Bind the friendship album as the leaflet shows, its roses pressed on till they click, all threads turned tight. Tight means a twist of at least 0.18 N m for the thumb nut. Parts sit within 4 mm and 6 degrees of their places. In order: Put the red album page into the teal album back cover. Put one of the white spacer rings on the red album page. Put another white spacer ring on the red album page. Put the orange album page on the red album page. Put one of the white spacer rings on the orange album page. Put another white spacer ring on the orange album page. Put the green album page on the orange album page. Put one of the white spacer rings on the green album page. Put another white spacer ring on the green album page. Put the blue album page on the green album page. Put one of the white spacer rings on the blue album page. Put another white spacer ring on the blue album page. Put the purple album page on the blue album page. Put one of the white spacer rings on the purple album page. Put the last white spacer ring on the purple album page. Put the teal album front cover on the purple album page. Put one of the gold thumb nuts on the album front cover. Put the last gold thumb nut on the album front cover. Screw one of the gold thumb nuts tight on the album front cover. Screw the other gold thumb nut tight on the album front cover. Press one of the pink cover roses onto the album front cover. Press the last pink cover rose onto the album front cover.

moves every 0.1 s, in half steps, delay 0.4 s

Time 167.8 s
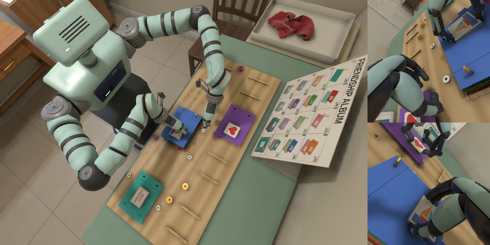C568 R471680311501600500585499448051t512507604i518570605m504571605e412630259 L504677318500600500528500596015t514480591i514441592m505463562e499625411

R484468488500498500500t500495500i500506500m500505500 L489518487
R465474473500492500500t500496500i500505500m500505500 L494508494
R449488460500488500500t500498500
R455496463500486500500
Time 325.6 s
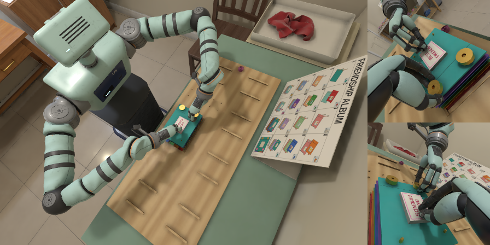C568 R470673309526588541589462525000t512535603i519542605m503541604e379639241 L492675326501600501542499591027t514481604i518439606m504443605e499627418

L497498501498402499500i499501499
L500498500500400500500
L497496501501400498500i500502500
L497496501502400497500t500496500i500504500m500504500
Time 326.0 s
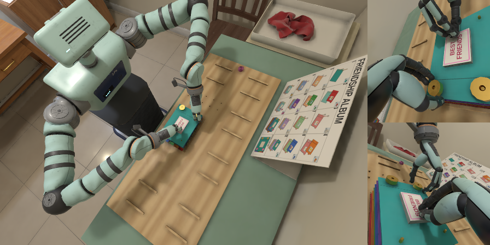C568 R470673309526588540589462525000t512535603i519542605m503541604e379639241 L491675326500600501476499597033t513483604i518438606m504438605e498619421

L500496500502400497500e464444401
L499494502500426496500t500496500i500505500
L499494502500468496500t500497500i500505500m500504500
Lt500497500m500504500
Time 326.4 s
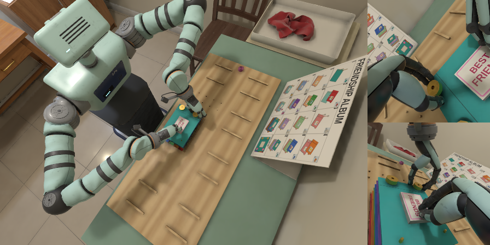C568 R470673309526588540589462525000t512535603i519542605m503541604e379639241 L491675326498600500416498554032t513483604i518439605m504438605e495611410

Lt500501500i500499500
Lm500504500
Li500499500m500504501
hold
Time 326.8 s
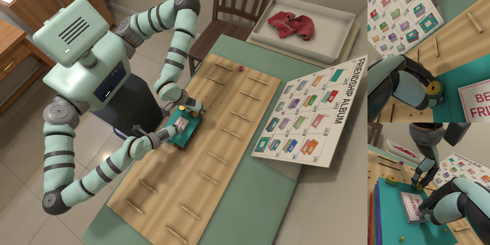C568 R470673309526588541589462525000t512535603i519542605m503541605e379639241 L491674326500600500401500514023t513479604i518444605m504443605e490602396

L499498502500524500500t500499500i500501500m500499500
L499498502501564503500t501491498i500506498m500502498
L498498503501586503500t501487497i500508498m500503498
L499498502498592499500t501486496i499510497m500505498
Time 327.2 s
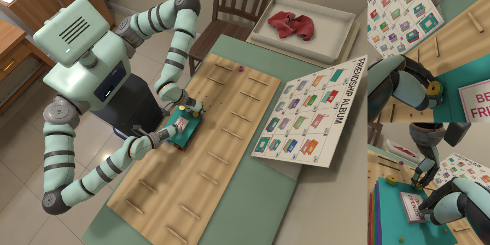C568 R470673309526588541589462525000t512535603i519542605m503541604e379639241 L491674326500600500401500514023t512481604i518443605m504447606e489602395

L499498502498594499500t500485496i499512497
L499498502499594502500t500483495i499514496m500505498
L498498499499594502500t500481494i500516495m501506498
L498498499499594502500t499479492i500518493m501507497
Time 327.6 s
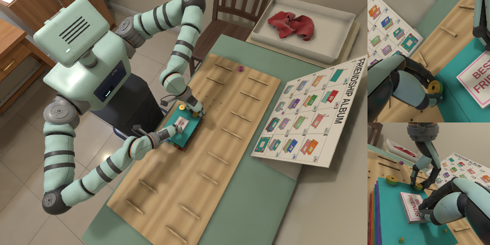C568 R470673309526588540589462525000t512535603i519542605m503540604e379639241 L491675326500600501420499559019t514477604i518444605m503447605e494608406

L500498500499594502500t499477491
L500498500497594501500
L498498499497594501500
Ri499498499 L497498501500596500500
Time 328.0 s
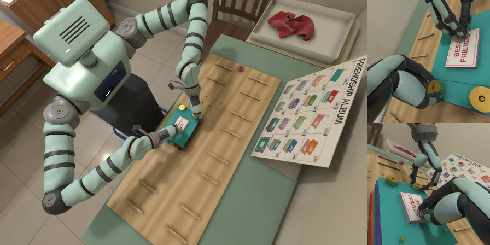C568 R470673309526588540589462525000t512535603i519542605m503540604e379639241 L491675326500600501479499598018t515477604i517444605m503448605e497617420

L496498500500596500500
Rt500502499 L496498500500594500500t498478492
L497496501500570500500e496510438
L497496501500532500500
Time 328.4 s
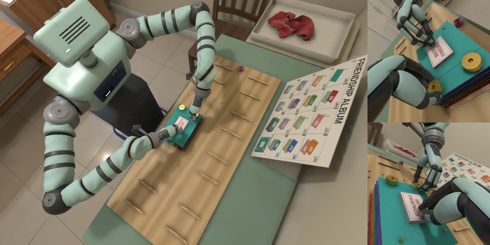C568 R470673309526588540589462525000t512535603i519542605m503541604e379639241 L492675326500600500548500588018t515476604i518444605m504448605e499627419

hold
Lt495478491i499519493
Ri500498500
L497498501500520500500
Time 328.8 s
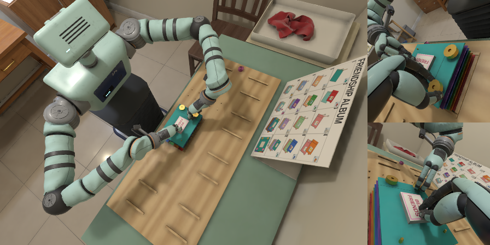C568 R470673309526588541589462525000t512535603i518542605m503540604e379639241 L491675325500600500588501547018t516476604i518444605m503448605e500633406

L497498501500548500500
L497496501500546500500
L497496501500524500500t494478491
hold
hold
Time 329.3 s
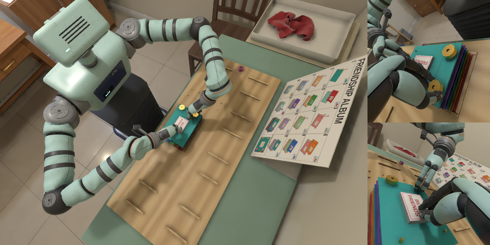C568 R470673309526588540589462525000t512535603i518542605m503541604e379639241 L491675325500600500593500536018t516476604i517444605m503448605e499633401

Lt493478491
hold
hold
Rt501503499 L496496502
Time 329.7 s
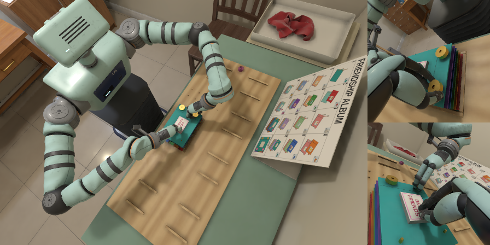C568 R470673309526588541589462525000t512535603i518542605m503540604e379639241 L491675325500600500598500521018t516476604i517444605m503448605e498633398

Lt492478491
hold
hold
Lt496484495i500513496m501504498
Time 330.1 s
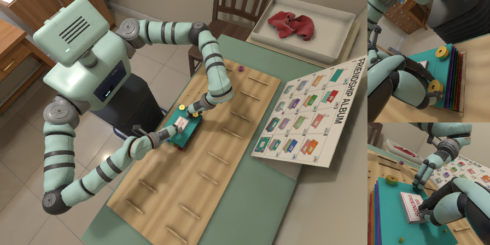C568 R470673309526588541589462525000t512535603i518542605m503540604e379639241 L491675325500600500598500521018t516476604i517444605m503448605e498633398

L499494502500494500500t499495499i500504499m500501499
L499494502501458498500t501500500i500499500m500499500
L499496502501420498500t501501500i500498500m500499500
L500498504500404500500t501501500i500498500m500498500
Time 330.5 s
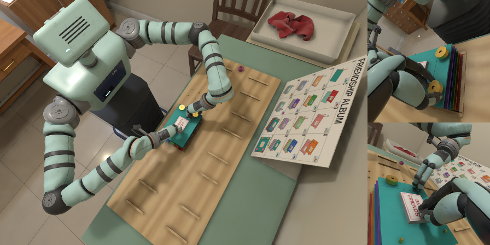C568 R470673309526588541589462525000t512535603i518542605m503540604e379639241 L491675325500600500598500521018t514477604i517444605m503448605e498633398

L501498503499400502500t501502500i500497500m500497500
L499498502497398501500t501504500i500496500m500493500
L499498502498398499500t499501500i500503500m500499500
Rt501503500 L499496502498398499500m500499500
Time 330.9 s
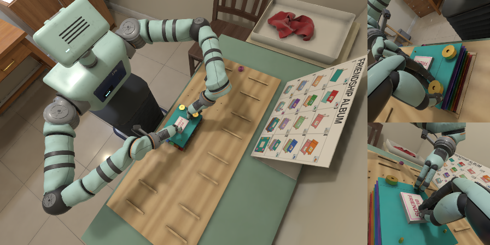C568 R470673309526588541589462525000t512535603i518542605m503541604e379639241 L491674325501600501586499551021t514479604i517443605m503447605e500632406

L499496502497406501500t498500500m500499500
L499496502497442501500i500505500
Lt500496500i500503499m500501500
Rt501509497i499494498m500497499 Lt501485497i500509497m500505499
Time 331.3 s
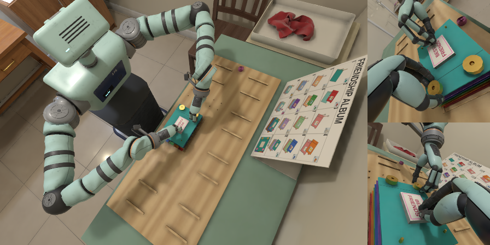C568 R470673309526588541589462525000t512535603i518542605m503541604e379639241 L491675326500600501526499597028t514482604i518440605m503442605e499626420

Rt502515494i498490495m501496498 Lt502476493i499515495m500509498
Rt503516494i498489495m501495498 L499496502498508499500t502476491i499516494m500508497
L499498502500546500500t502476491i499518493m501507497
Rt503514494 L499498502503586499500t502476491i499518493
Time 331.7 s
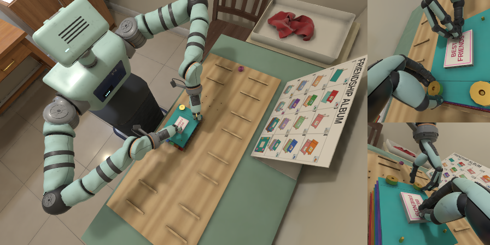C568 R470673309526588541589462525000t512535604i518542605m503541605e379639241 L491674326500600500481500598026t513481604i518444606m503441605e498619421

L500498500500604500500i499519493m501507498
L500496500497600501500t497477491
L497496501496564502500
Rt502506498i501494498m499498500 L497496501499524502500t491478491
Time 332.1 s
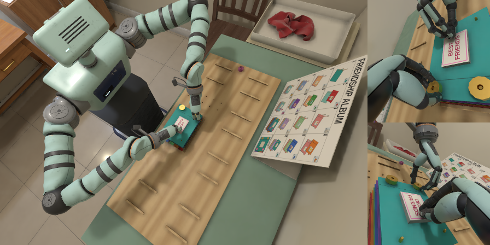C568 R470673309526588540589462525000t511537604i516542605m504541605e379639241 L491675326500600501496499600018t515476604i518445605m503446604e498621422

Rt501501499i502498499m499501500
Lt489478491
Rt501501499
Ri500498500 L497498501500506500500t489477491m501505498
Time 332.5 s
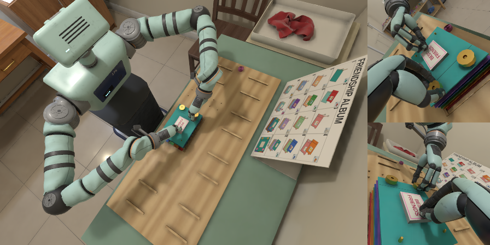C568 R470673309526588541589462525000t511537604i516542605m504540604e379639241 L491674326500600500557500582016t522475603i518445605m503448604e500630416

L497498501500526500500
L497498501500542500500e501508462
Rm500500501 L497498501500532500500
hold
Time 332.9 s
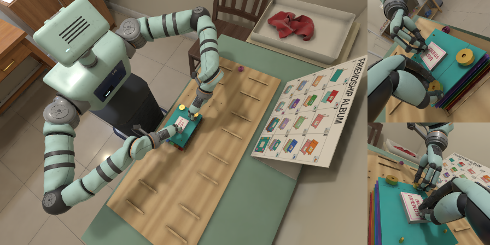C568 R470673309526588541589462525000t512536603i519542605m503541604e379639241 L491674326500600500559500581017t515476604i518445605m503448604e500630416

hold
L496496502500526500500
L496498502500548500500
L497498501500534500500
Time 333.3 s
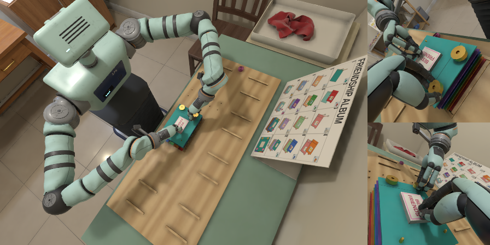C568 R470673309526588541589462525000t512536603i519542606m503541604e379639241 L491674325500600500574500567018t513476604i518444605m504448604e500631411

hold
L496496502501504498500
hold
hold
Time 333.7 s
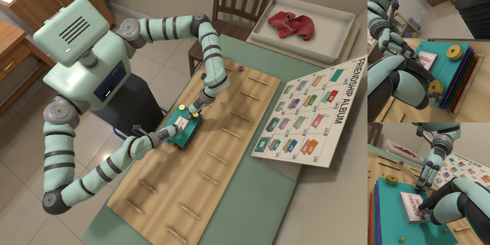C568 R470673309526588541589462525000t512535603i519542605m503541604e379639241 L491674326500600500585500553018t512476604i518444605m504448604e500632407

L496498502500526500500
L496498502500546500500
L497498501500534500500
hold
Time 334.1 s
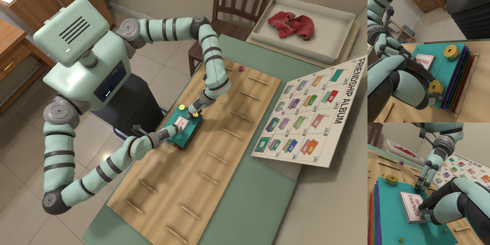C568 R470673309526588541589462525000t512535603i519542605m503541604e379639241 L491674325500600500587500548018t512476604i518444605m504448604e500632406

Ri499498499
Lt498476491m500503499
Lt498482494i500515495
L498496503t499494499i500505499m500501500
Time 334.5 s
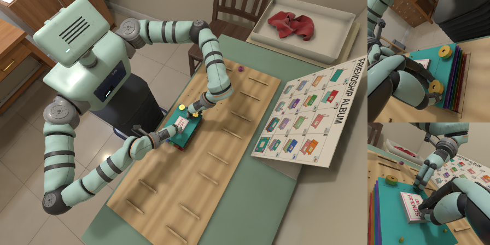C568 R470673309526588541589462525000t512535603i519542605m503541604e379639241 L491674325500600500596500529018t512477604i518444605m504448604e499633400

L498496503500496500500t500501500i500499500m500499500
L498496503500468500500t500501500i500499500m500498500
Rm500499500 L498498503500436500500t500501500i500498500m500497500
L501498503500422500500t500502500i500497500m500497500e505486560
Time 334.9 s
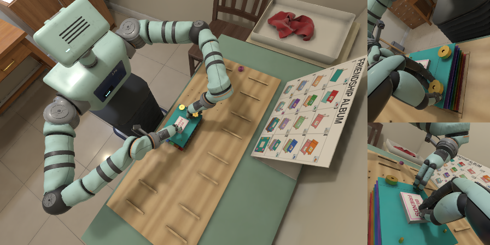C568 R470673309526588541589462525000t512535603i518542605m503541604e379639241 L491674325500600500596500528018t512477604i518444605m503448604e499633400

L501498503500420500500t500505500i500495500m500494500
L499498502500420500500m500494501
L499496502497420501500t500496500i500504500m500502501
L499496502497418501500m500503501
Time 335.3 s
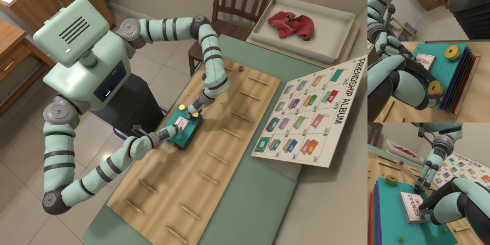C568 R470673309526588541589462525000t512535603i518542605m503541604e379639241 L491674326500600500582500558023t512479604i518443605m503446604e500633407

L499496502498424499500i500506500m500505500
L498496499498456499500t500495500i500506500m500505500
L498496499497486501500t501500500i500501500m500505500
Lm500505500
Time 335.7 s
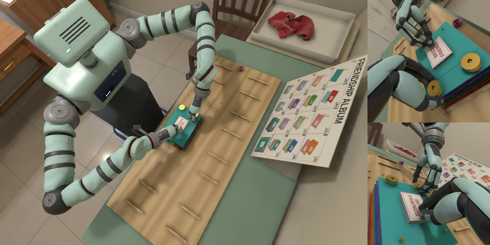C568 R470673309526588541589462525000t512535603i518542605m503541604e379639241 L491675326500600501533499594027t512481604i518441606m503442605e499627419

L499496502500500500500t502493498i499506498m500501499
Lt502482495i499513496m500504497
L499498502500508500500t502479494i499515495m501505497
L499498502502546501500i499515495m501506497
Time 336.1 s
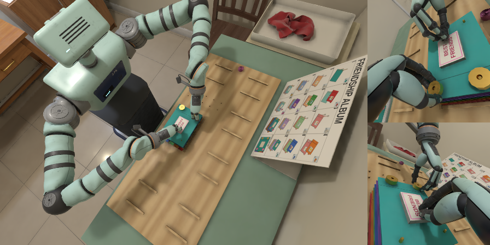C568 R470673309526588541589462525000t512535603i518542605m503541604e379639241 L491674326500600500506500600021t511479605i518444606m503447606e498621422

L497498501503586499500
L497498501500602500500t501481494i499516495
L495498501499600502500t499479493i500518494e504536436
L494498503499564502500t496477491i501521492m500505498
Lt494475490i501523491m500505498
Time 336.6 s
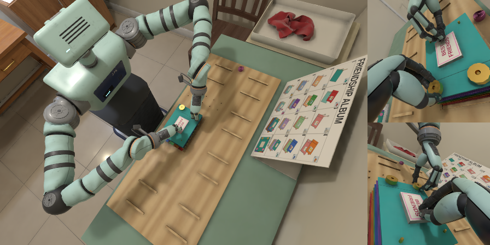C568 R470673309526588540589462525000t512535603i518542605m503541604e379639241 L491674326500600501521499598018t513476604i518445606m504448605e499623421

L493498505501504498500t493475489
Lt493475490i497521492
Lt496481494i497516495m501504499
L496496502t498493499i499506499m501501500
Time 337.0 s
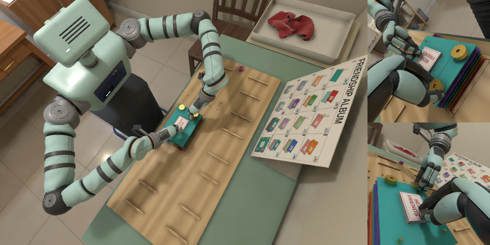C568 R470673309526588541589462525000t512535603i518542605m503540604e379639241 L492674325499600500576501564017t519476604i518444606m503450604e500631411

L496496502501496498500t501500500i501500500m500499500
Rt500502499 L496498502501466498500t501501500i501499500m500498500
L496498502500436500500t500502499i501498499
L498498503500422500500i501498500m500497500
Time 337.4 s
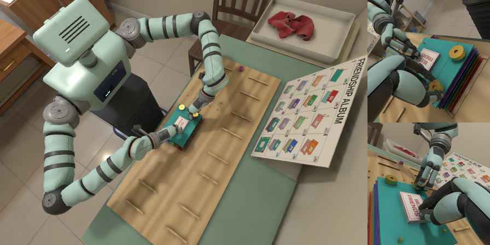C568 R470673309526588540589462525000t512535603i518542605m503540604e379639241 L491674326500600500577500564016t517476605i518444606m502450604e500631411

L501498503500418500500t499505500i500495500m500493500
L499498502500418500500t497506500i499495500m500490500
L499496502498420499500t495498500i498506499m502501501
L498496503498420499500t496494500m502504501e490456497
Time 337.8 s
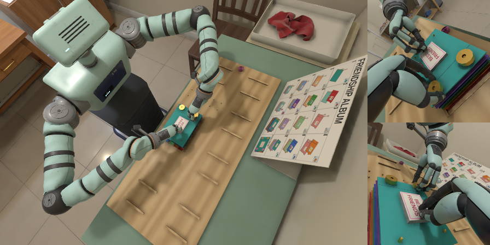C568 R470673309526588540589462525000t512535603i518542605m503541604e379639241 L491674326500600500552500585021t518479605i520442606m502447605e500629416

L496496502498426499500i499507499m502505500
L497496501498454499500t499495500i499501500m500506500
Lt500499500i499502500m500501500
Lt502489497i499508498m500504499
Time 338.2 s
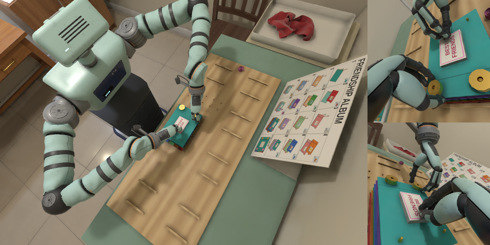C568 R470673309526588540589462525000t512535603i518542605m503541604e379639241 L491675326500600501492499600027t514481604i519441606m503442605e498620421

Lt503480493i499514495m500506497
hold
Lt502480493i499514495m500507497
L500496500i500515496
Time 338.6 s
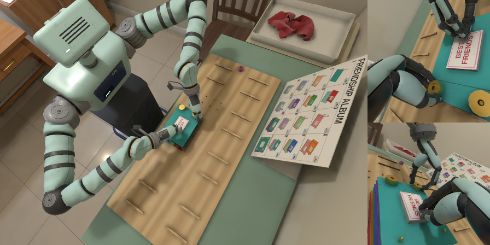C568 R470673309526588540589462525000t512535603i518542605m503541604e379639241 L491674326500600500465500594021t512478605i518443606m503446606e497615420

L500496500500524500500t503480493
L497498501502564501500t503479493m501506498
L497498501500592500500t502478492i499516494
L496498500500604500500t499476491i499519493
L496496500498588499500t496475490i498521492m501506498
L494496499497546501500t493476490
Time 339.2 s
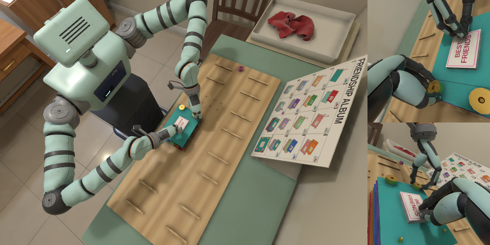C568 R470673309526588540589462525000t512535603i518542605m503541604e379639241 L491674326500600500472500596017t513476604i518444606m503448605e497615421

Lt490477490
L493496501500504500500t488477490i499522492
hold
Lt486477490
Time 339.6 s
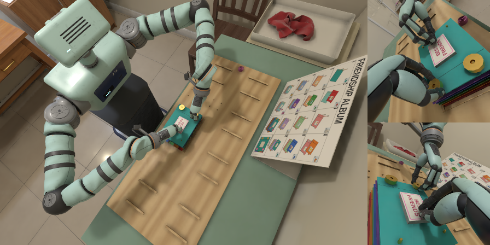C568 R470673309526588540589462525000t512535603i518542605m503540604e379639241 L492675326500600500540500592014t522474604i519443606m502451604e499625419

Lt492487496i501513497m501502499
L493494501t499499500i501501500m500501500
L493494501501486498500t500501500i500499500m500499500
L493496501501454498500t500502500i499499500m500498500
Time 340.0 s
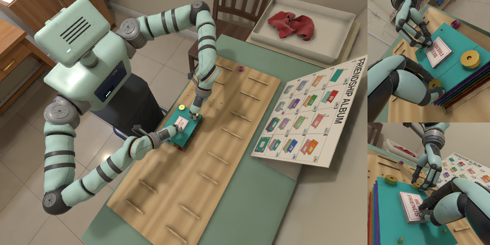C568 R470673309526588540589462525000t512535603i518542605m503540604e379639241 L492675326500600499545501590014t523473604i516443606m502451605e499626419

L494498503501430498500t499501500i499498500m500497500
Rm500500501 L495498504500422500500t500502500i500497500m500497500e487446506
L496496502500420500500t496507500i501493499m500489500
L497496501500420500500t492508500i501496499m500488499
L497498501498418499500t490496500i501508499m502499500
